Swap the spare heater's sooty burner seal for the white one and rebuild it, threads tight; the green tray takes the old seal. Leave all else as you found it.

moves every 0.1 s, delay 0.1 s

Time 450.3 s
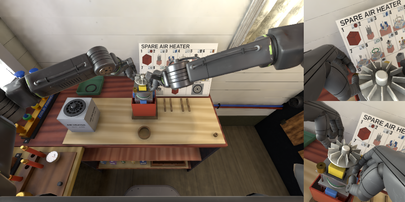C553 R498602346457590500501500600000t514530591i515549592m506537562r492534555l482533550e583529303 L482602362544590501501500400001t513471591i515451592m506464563r492467556l482467550e401569295 E500553

Lt502499500
hold
hold
R501505499 L501505499t503500500
R501513498500501501500 L502512499500500501500
R502516498500513501500 L502516499499513501500
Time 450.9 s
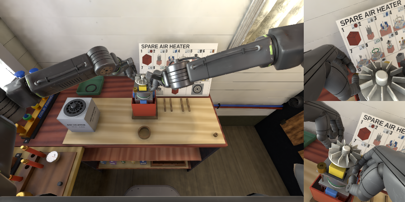C553 R498602346457590500502500600000t514530591i515549592m506537562r492534555l482533550e583530303 L482602362544590501502500400000t514470591i515451592m506464563r492467556l482467550e401569295 E500553

R501512498500532501500e478516513 L503512500499533502500
R501509497500550500500e459514518 L501509501499551501500
R499508497500560500500t498499501e439504519 L501508503499562500500
R499507498500561500500e426490514 L502506503500563499500t499502502
R500500498500545500500e437476504 L503498502500547498500t498502502i500500504
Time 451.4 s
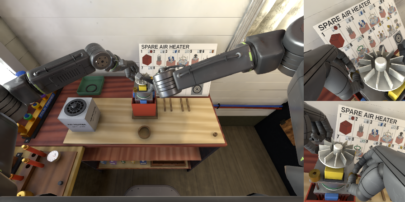C553 R499605347460590519544500590000t516531589i516548590m506537562r492534555l482533550e573534309 L482605363538591481458498409000t517468589i516451589m506464563r492467556l482467550e403568298 E500553

R500493499500523499500t497499502i499501503 L503491500501524497500t497502502i499499504
R501491500500490499500e503480493 L502491499500489499500t496502502i499499504
R502492500500462500500t497499502e539489490 L501492497500460500500i499498503
R503495498500443500500t500500501e563502488 L501495494500441501500t499500500i500499500e474502481
R503497497501434500500t501501500i500500499e567507485 L502496492501433499500t500499499i500500498e486516485
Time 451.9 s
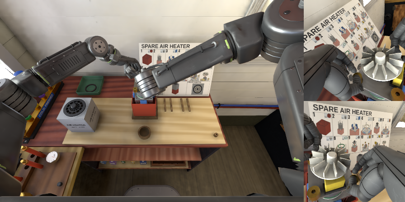C553 R499603346466590527562501578001t513529591i515549593m506537562r492534555l482533550e563525307 L483603362533590473440498420001t514471591i515451593m506464563r492467556l482467550e406567298 E500553

R503504498501445501500 L502501496502444498500
R502512499t501500499 L501509501503465497500
R501514499501499501500 L500513502502499498500
R499510498500530500500e478514512 L500511502500531500500
R499509498499552500500e454509517 L500509502499554501500t501500501
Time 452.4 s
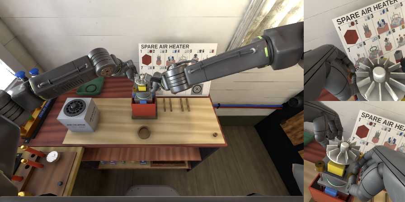C553 R498604346456590503506500600000t515530590i515549591m506537562r492534555l482533550e580529304 L482604363544590499497500400000t514470590i515451591m506464563r492467556l482467550e401572295 E500553

R499508498499563500500t499500501e436506518 L500508504499565500500
R499505499500560500500e431496512 L501504504499561498500i500501502
R499497499500542499500t498500502e447487504 L502496503500543497500t499501502i500500503
R500492500500514499500 L502491501500515498500t497501503i499500504
R501492501500481500500t498501502i499500502e515485493 L501491500500481499500
